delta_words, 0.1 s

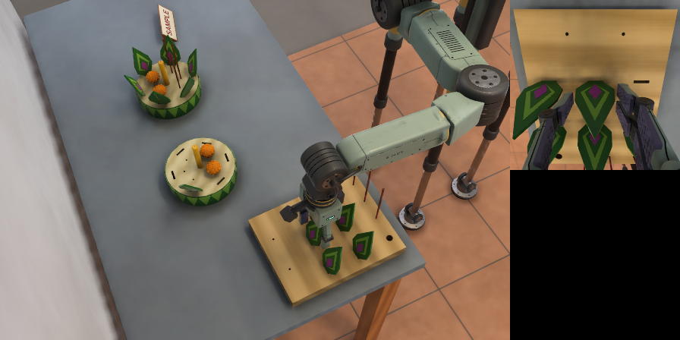R 60 1103 544, -3 100 -2, -43 0 90, 61. Base. Camera 1913, -6 84 54, 100 7 0

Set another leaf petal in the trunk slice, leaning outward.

R left 1 down 11 tipaway 0 B500500500
